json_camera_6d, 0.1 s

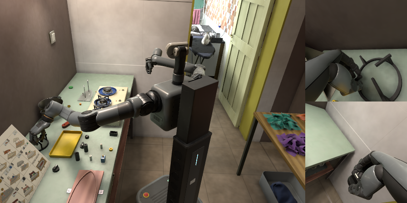R -31 -262 1954, -5 85 52, -40 -50 77, 25, tips 16 25 124, 25 66 125, 6 67 124, -14 43 56. L -671 234 1324, -10 90 42, 63 -28 73, 15, tips 17 -31 123, 25 -63 125, 6 -63 125, -13 -40 66. Base. Camera 1762, 4 -87 -50
{"right": {"position": [-0.031, -0.262, 1.954], "rotation": [-0.917, 0.164, -0.364, -0.396, -0.496, 0.773], "gripper": 0.025, "thumb": [0.016, 0.025, 0.124], "index": [0.025, 0.066, 0.125], "middle": [0.006, 0.067, 0.124], "ring": [-0.014, 0.043, 0.056]}, "left": {"position": [-0.671, 0.234, 1.324], "rotation": [-0.773, -0.339, 0.537, 0.627, -0.275, 0.729], "gripper": 0.015, "thumb": [0.017, -0.031, 0.123], "index": [0.025, -0.063, 0.125], "middle": [0.006, -0.063, 0.125], "ring": [-0.013, -0.040, 0.066]}, "base": [0.000, 0.000, 0.000]}

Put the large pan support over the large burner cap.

{"right": {"position": [-0.031, -0.262, 1.954], "rotation": [-0.917, 0.164, -0.364, -0.396, -0.496, 0.773], "gripper": 0.010, "thumb": [0.019, 0.052, 0.115], "index": [0.024, 0.053, 0.121], "middle": [0.006, 0.053, 0.118], "ring": [-0.013, 0.043, 0.056]}, "left": {"position": [-0.671, 0.234, 1.324], "rotation": [-0.773, -0.339, 0.537, 0.627, -0.275, 0.729], "gripper": 0.008, "thumb": [0.017, -0.035, 0.123], "index": [0.025, -0.058, 0.125], "middle": [0.006, -0.058, 0.125], "ring": [-0.013, -0.040, 0.066]}, "base": [0.000, 0.000, 0.000]}
